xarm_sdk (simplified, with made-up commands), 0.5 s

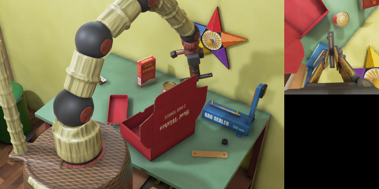R 671 -319 226, 25 -12 -96, 93 32 20, 20. Base. Camera -898 -463 1425, 74 19 -64, 24 -97 -1
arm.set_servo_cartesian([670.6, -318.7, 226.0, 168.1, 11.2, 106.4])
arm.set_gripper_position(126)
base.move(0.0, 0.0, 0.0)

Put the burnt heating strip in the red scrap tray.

arm.set_servo_cartesian([667.5, -207.8, 236.5, 167.1, 17.9, 126.8])
arm.set_gripper_position(76)
base.move(-0.1, -0.1, 0.0)
